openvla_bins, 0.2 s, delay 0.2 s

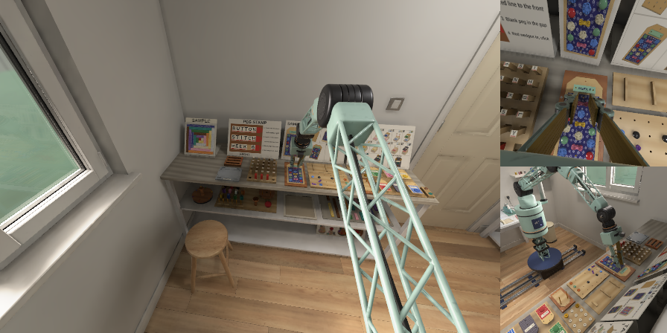R 310 -16 1305, 6 52 85, 99 8 -11, 27. Base. Camera 821, 0 -81 -59

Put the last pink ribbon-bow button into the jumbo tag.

128 131 131 128 128 128 33 128 128 128
